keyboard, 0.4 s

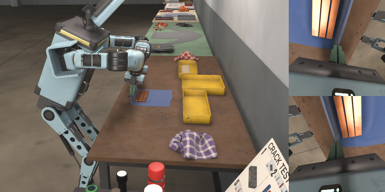R -82 643 1672, -17 99 2, 97 17 -16, 2. L -59 643 1863, -15 99 2, -98 -16 9, 2. Base. Camera 701, -1 37 93, 100 1 0

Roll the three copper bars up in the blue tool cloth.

R> d30 f1 s4 j5 x1 L> d29 f1 s3 j5 x1
